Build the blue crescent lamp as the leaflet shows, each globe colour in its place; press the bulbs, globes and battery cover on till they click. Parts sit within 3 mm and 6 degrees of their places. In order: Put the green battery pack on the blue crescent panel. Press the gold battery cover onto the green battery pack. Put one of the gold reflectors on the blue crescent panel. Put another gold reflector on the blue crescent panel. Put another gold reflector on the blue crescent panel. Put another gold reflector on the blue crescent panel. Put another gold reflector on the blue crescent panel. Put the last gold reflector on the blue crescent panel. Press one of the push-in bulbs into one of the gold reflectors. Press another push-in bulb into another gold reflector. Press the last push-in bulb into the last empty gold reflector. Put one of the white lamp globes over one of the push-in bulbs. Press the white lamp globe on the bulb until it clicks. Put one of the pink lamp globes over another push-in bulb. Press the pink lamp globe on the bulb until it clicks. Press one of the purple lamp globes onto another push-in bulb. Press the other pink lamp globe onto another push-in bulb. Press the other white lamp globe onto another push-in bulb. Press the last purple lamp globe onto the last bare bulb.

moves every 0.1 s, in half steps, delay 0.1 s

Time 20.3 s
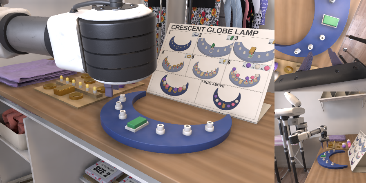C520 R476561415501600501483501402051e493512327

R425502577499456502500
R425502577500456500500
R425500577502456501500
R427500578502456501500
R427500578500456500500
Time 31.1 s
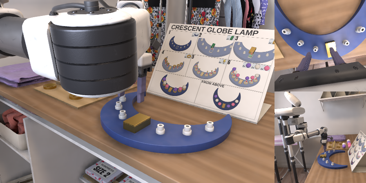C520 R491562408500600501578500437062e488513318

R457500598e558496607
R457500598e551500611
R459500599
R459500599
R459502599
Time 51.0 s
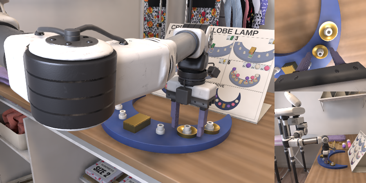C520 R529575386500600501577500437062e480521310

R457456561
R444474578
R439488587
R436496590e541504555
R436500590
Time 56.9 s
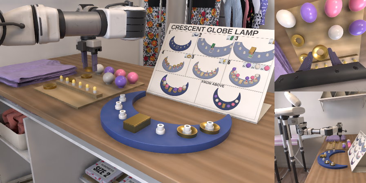C520 R445565498499600501578501437050e491513422

R550468414e541492416
R554484409e540504407
R555496405e538510398
R557498406
R555504405
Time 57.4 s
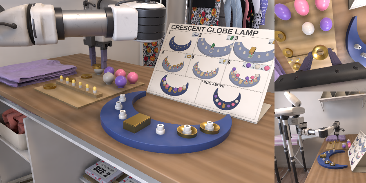C520 R459558475499600501578501437050e502510399

R555502405
R555500405
R557498406e502510387
R557500406
R555500405
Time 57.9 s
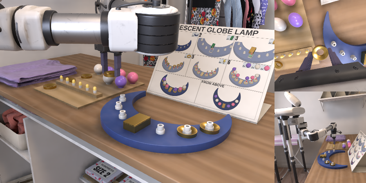C520 R475559449500600501578501437050e506512368

R555498405e477488386
R555500405e467470383
R557500406e461482392
R556500407e455500397
R554500407e451510404
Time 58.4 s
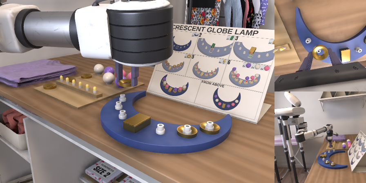C520 R490559424500600501578501437050e499510337

R555500405
R555502405
R555504405
R551508410
R547516417
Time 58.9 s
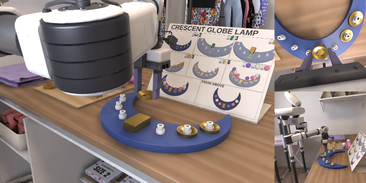C520 R504559399500600501578501437050e484512314

R536530435
R527542453e471532476
R515544477e485528488
R504540493e493524496
R500528500e498514499
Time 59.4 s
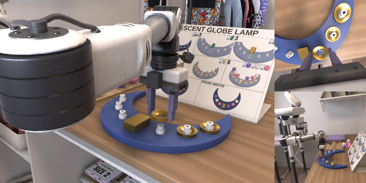C520 R512568387500600501578500437050e475518305

R500518500
R500510500
hold
hold
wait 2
R500508500
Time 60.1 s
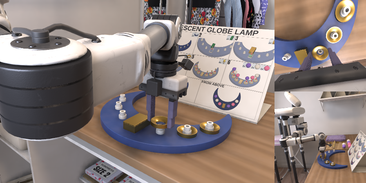C520 R512572387500600501577500437050e474520304

R498516499
R498522499
R500522500
R500520500
R500516500
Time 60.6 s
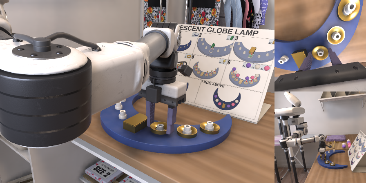C520 R512576387500600501577500437050e474522304

hold
R500504500
hold
hold
R500502500500500500512
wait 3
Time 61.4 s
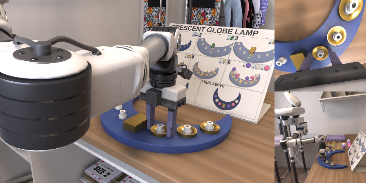C520 R512578387500600501577500437050e474523304

hold
hold
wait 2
R499476502
R499448502
R494424507
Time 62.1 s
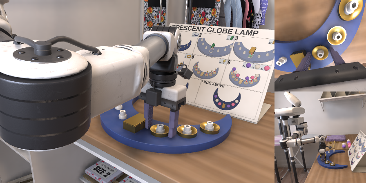C520 R512576387500600501577501437062e474522304

R483416516
R458436540
R433466563
R422488572
R420496574e545496547
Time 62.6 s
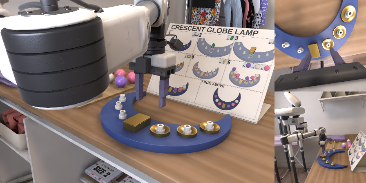C520 R503560395501600501578500437062e479513308

R419498576e551500557
R419500576
R420500574
R420500574
R419500576
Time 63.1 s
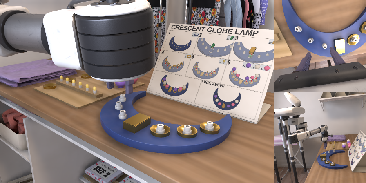C520 R481559414501600500577500437062e492511325

R419500576
R420500574
R420500574
R420500574e523492630
R419500576e513494634
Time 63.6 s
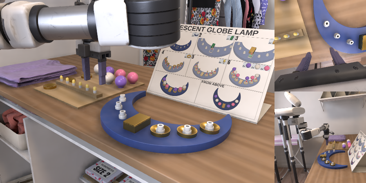C520 R460559434500600500578500437062e504506355

R419500576e504492632
R420500574e492490630
R420500574
R420500574
R420500574
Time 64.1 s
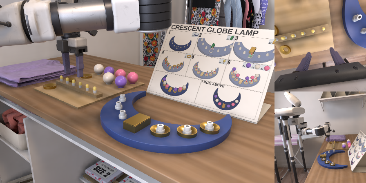C520 R438559453500600500578500437062e504503391

R420502574
R420504574
R420510572
R428524566e448516585
R439538558
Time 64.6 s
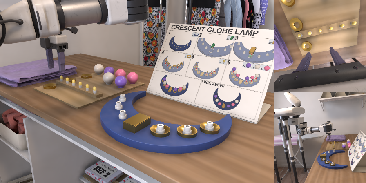C520 R416560473499600500578500437062e491502422

R455552542
R472560526
R489554511
R497544503
R502530501
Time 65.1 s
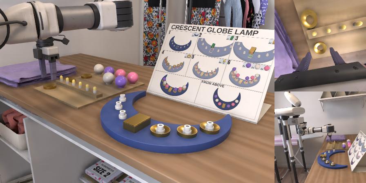C520 R405573482499600499578500437062e482509434

R500518500
hold
hold
hold
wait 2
R501510498
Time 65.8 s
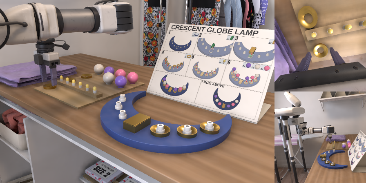C520 R405578483499600500578501437062e482511434

R501518498
R501518498
R500512500
R500508500
hold
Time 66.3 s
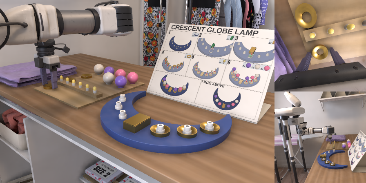C520 R406581482499600500578501437062e482512434

hold
R500500500500500500460
R500500500500500500460
R500500500500500500460
R500500500500500500460
R500500500500500500490
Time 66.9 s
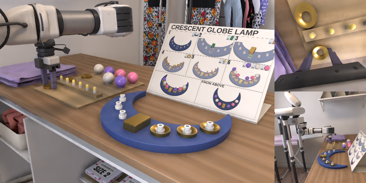C520 R406581482499600500578501437051e482513434

R500500500500500500490
R500500500500500500490
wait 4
R500476500
R501450498
R511424489
R525414476
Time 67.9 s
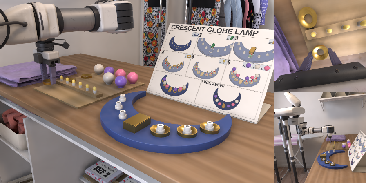C520 R406574482499600500578501437051e482510434

R545422458e539468448
R559442442
R572468433
R577486430
R578496426
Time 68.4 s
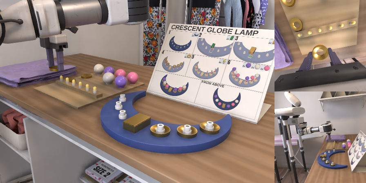C520 R421559468499600501578501437051e493502418

R578498426
R578500426e538512382
R578500426e529518379
R578500426
R578500426
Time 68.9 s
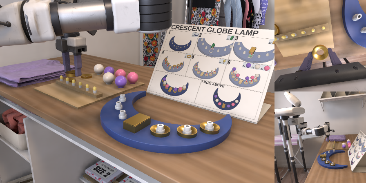C520 R442559449499600501578501437051e504504387

R578500426
R578500426
R578500426
R578500426e469522378
R578502426
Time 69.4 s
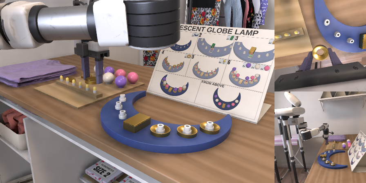C520 R463559429500600501578501437051e503507351

R578504428
R575510429
R570516434
R553530448
R537542464
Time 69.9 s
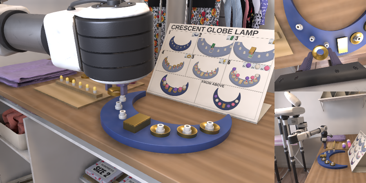C520 R482561411500600501578501437051e491512323

R519546482e484532481
R505540495
R498528499
R498516499
R500508500
